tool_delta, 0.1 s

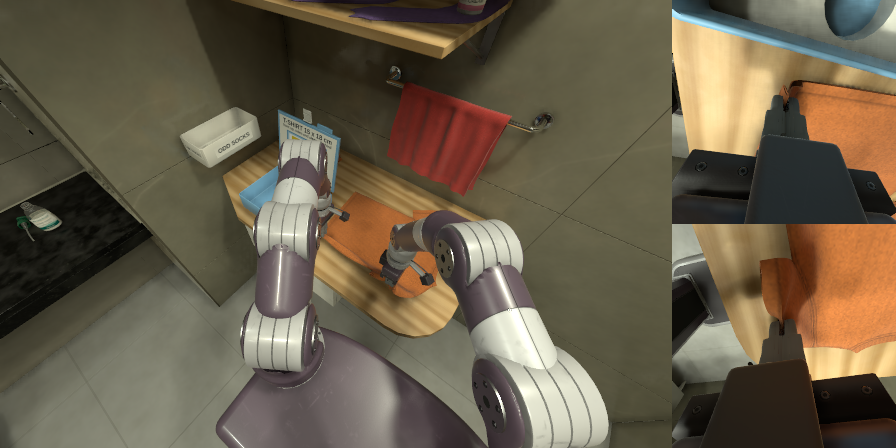R 165 750 368, 0 100 0, 58 0 81, 3. L -51 798 583, 0 100 1, 57 -1 82, 4. Base. Head 35 52. Camera 1690, 0 79 61, 100 0 0

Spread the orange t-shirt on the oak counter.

R501525485500500500498 L500508494500500500497
